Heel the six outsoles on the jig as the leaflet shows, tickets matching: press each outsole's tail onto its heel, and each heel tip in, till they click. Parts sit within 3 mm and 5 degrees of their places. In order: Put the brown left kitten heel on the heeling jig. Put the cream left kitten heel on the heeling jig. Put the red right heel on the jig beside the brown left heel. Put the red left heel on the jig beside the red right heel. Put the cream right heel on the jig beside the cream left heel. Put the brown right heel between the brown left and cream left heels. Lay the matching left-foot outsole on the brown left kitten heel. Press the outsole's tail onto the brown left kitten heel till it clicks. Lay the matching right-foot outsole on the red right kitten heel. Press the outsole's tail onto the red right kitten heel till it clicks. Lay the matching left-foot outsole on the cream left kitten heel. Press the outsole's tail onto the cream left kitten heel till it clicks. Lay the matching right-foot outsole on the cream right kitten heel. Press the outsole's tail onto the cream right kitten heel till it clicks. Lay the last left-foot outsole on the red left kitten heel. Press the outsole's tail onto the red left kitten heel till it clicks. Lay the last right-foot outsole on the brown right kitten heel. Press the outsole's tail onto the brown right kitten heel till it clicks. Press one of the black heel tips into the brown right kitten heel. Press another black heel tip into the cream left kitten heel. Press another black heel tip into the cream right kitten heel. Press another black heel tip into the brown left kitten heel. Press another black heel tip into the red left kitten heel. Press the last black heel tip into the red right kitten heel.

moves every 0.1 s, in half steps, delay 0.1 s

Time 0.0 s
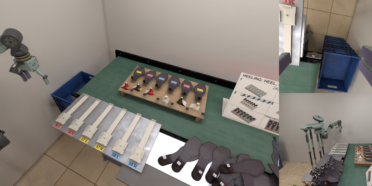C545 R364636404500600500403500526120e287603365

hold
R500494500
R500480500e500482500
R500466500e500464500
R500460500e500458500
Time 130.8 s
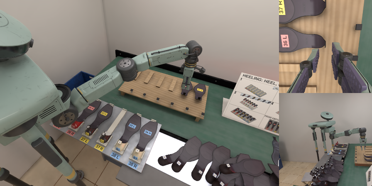C545 R578652425509599496460500408024e487612405

R502546499
R502548499
R502540499
R502532499499500502476
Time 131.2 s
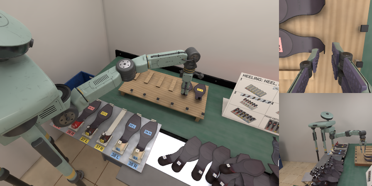C545 R579663424509599496460500408024e486616408

R502522499
R502514499
R500506500
R500502500
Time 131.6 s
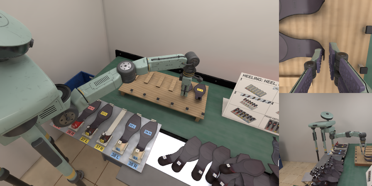C545 R580668424508600496460500408009e486619409

hold
hold
R493482504501498498500
R479466509
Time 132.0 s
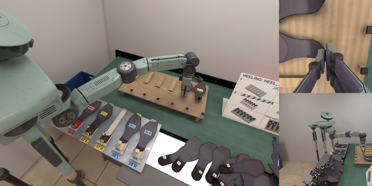C545 R580669424509600496460500408001e486619409

R453468521
R432484530e429480566
R421498535e418486570
R423508534e418494559
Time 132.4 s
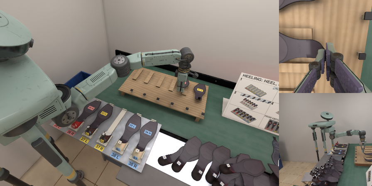C545 R573663427510599497461501408001e475615419

R446516523
R470524513
R486522505
R496512501
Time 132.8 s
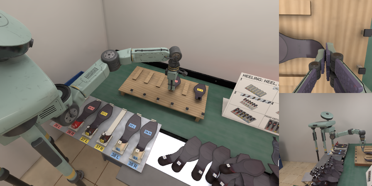C545 R558666433510599496461500408001e463615429

R500506500
R500504500
hold
R500500500
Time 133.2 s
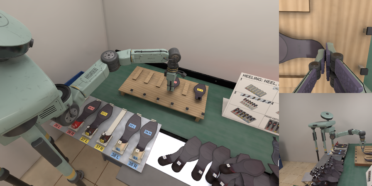C545 R558668433509599496461500408001e462616429

hold
hold
R500500500500500500514
hold
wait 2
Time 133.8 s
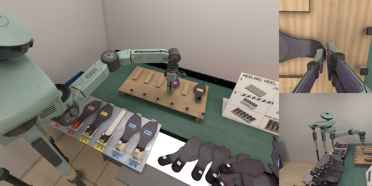C545 R558668433509599496461500408010e462616429

hold
hold
R500486500500500500540
R500458500500500500540
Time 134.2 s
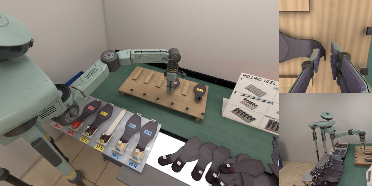C545 R558668433509599496461500408020e462616429

R501450502500512500540
R504466507501532502535
R507486514501548502500
R508496517501558502500e523500483
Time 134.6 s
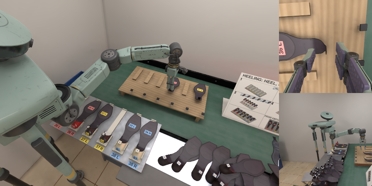C545 R558661434509600496455500411039e464613427

R508498517503564503500e526498480
R508500517505566503500
R508502519505566503500
R508502519504566501500
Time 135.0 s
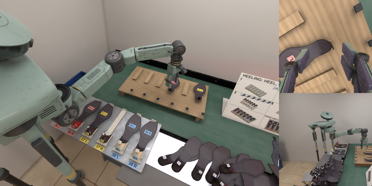C545 R560659438504600495417500445062e470614423

R508500519504564501500
R510502519506566502500
R510502517506566500500
R508502517504566499500e517496484
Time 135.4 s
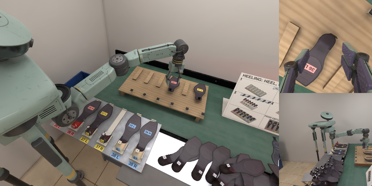C545 R561660442500600496400500491062e476616418

R506504516504558499500
R507506512504546499500
R504506509502528499500
R503502505502512501500
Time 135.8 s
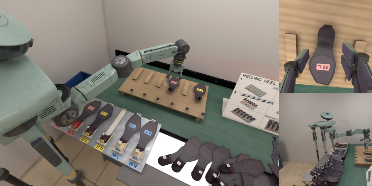C545 R563660445500600499405500531062e479616416

hold
R501500498500500500500
hold
hold
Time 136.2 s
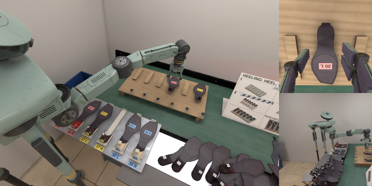C545 R563661446500600500408500539062e480616415

R500518500
R500538500
R499550502
R500552500
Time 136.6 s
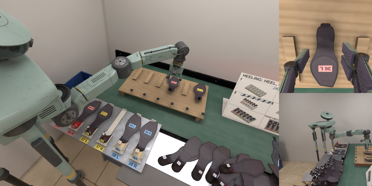C545 R563665446500600500408500539062e479618417

R500548500
R500540500
R500526500
R500516500501500498468e494500507
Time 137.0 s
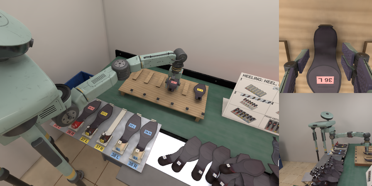C545 R563674446500600500408500539062e477623419

R500508500
R498504501
R500502500
hold
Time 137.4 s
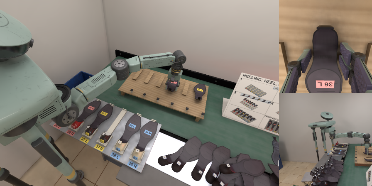C545 R563678446501600500408501539052e476623420

hold
hold
hold
hold
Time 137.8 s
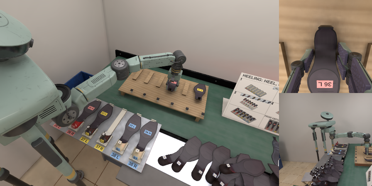C545 R563678446501600500408501539046e476623420

hold
hold
hold
R501472498
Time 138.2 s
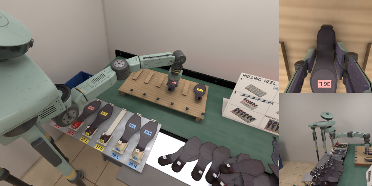C545 R563678446501600500408501539037e476623420

R496442499
R476432498500500500493
R452442496
R423458494e411468557
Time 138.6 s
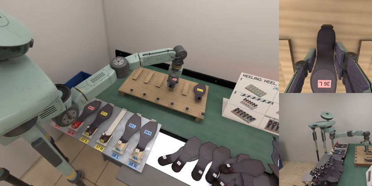C545 R562670445501600500408501539036e475619421

R399476490e390472565
R390490488498502501500
R388496487
R387498489
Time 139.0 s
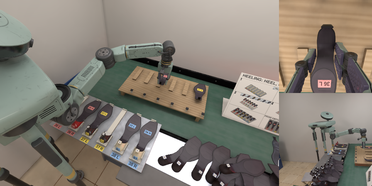C545 R541662443501600501408501540036e452614434

R389498490e392492526
R385500489e388492518
R385500489e390496511
R391500488e396500504
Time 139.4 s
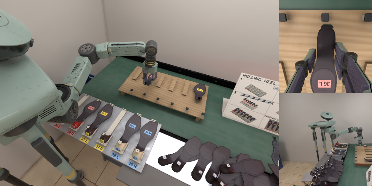C545 R520661441501600501408501540036e426612440

R390500488e393502497
R388500487e391506490
R385502489499502502500e391506482
R389500490e395504475
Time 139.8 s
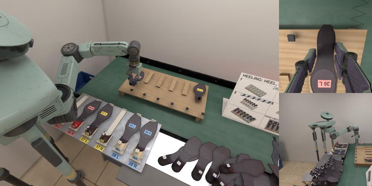C545 R493661438501600501408501540036e403613440

R391500488
R388500487
R388500487
R387500489e395510442
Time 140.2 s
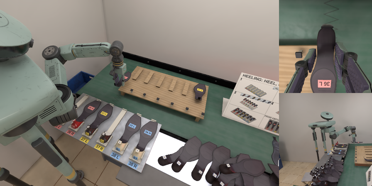C545 R469661436501600501409500541036e379615433

R387500489e396484423
R388500487e398486414
R390500488498502501500e410512417
R391502488498502501500e415508406
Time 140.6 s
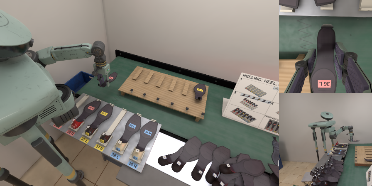C545 R447661434501600501409500541036e356615417

R391502488e422496395
R411502491e442500413
R437504494
R468504498
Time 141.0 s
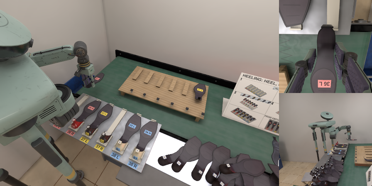C545 R422662431501600500409501542036e339617397

R490500499
hold
hold
B499500500
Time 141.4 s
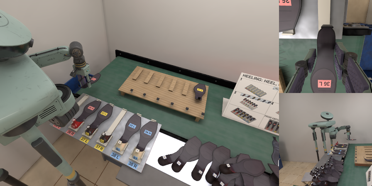C545 R417662431500600500409500542036e337618393

B492498500
B479493500
B465488500
B454485500
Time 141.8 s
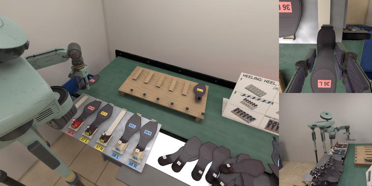C545 R415663425500600499409500542036e335618389

B448483500
B447483500
B450484500
B457486500
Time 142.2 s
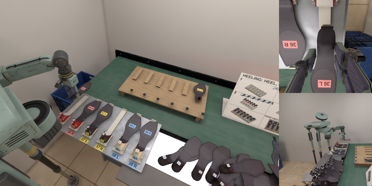C545 R405662403500600500409500542036e326618368

B469489500
B484494500
hold
hold
